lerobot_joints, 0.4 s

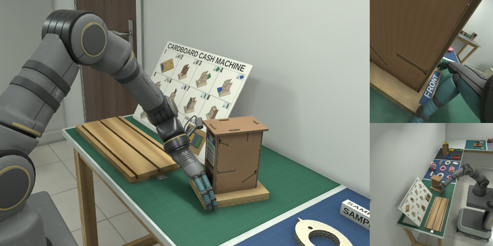R joints -25 39 -3 98 -43 63 163, 496 41 -12, 32 -10 -94, -28 -96 0, 81, tips 13 -31 89, 18 110 90, 4 110 91. Torso joints 485. Base. Camera 34 -547 473, 52 76 -38, 83 -56 3
{"j1.pos": -24.7, "j2.pos": 39.2, "j3.pos": -2.7, "j4.pos": 98.1, "j5.pos": -43.4, "j6.pos": 63.4, "j7.pos": 162.9, "grip.pos": 100, "thumb_x.pos": 13.0, "thumb_y.pos": -31.1, "thumb_z.pos": 89.3, "index_x.pos": 17.6, "index_y.pos": 109.6, "index_z.pos": 90.4, "middle_x.pos": 3.8, "middle_y.pos": 110.4, "middle_z.pos": 90.9, "t1.pos": 485.5, "forward.pos": 0.0, "left.pos": 0.0, "turn_left.pos": 0.0}

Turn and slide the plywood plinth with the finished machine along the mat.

{"j1.pos": -24.7, "j2.pos": 39.2, "j3.pos": -2.7, "j4.pos": 98.0, "j5.pos": -43.4, "j6.pos": 63.4, "j7.pos": 162.8, "grip.pos": 100, "thumb_x.pos": 13.2, "thumb_y.pos": -30.9, "thumb_z.pos": 89.8, "index_x.pos": 17.7, "index_y.pos": 103.0, "index_z.pos": 95.3, "middle_x.pos": 3.8, "middle_y.pos": 91.4, "middle_z.pos": 104.3, "t1.pos": 485.4, "forward.pos": 0.1, "left.pos": 0.0, "turn_left.pos": 0.0}
